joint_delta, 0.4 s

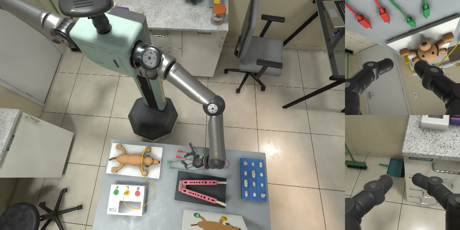R joints 3 110 -104 134 -56 -42 2, -227 -552 255, -75 -39 -53, -47 88 1, 23, tips 0 -21 145, 23 103 129, 0 19 147, -23 102 129. L joints 59 76 -100 59 -51 62 -114, 395 523 119, 15 -74 -66, 95 -8 30, 25, tips 0 24 145, 23 -101 130, 0 -19 147, -23 -101 130. Torso joints 883. Base. Camera 504 536 1263, -29 -16 -94, -37 93 -4

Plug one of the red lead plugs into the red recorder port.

R499499498500504498499501t500500500i500501500m500500500r500500500 L577344325327380515487499t500498500i500498498m500499500r500498498 B500500500
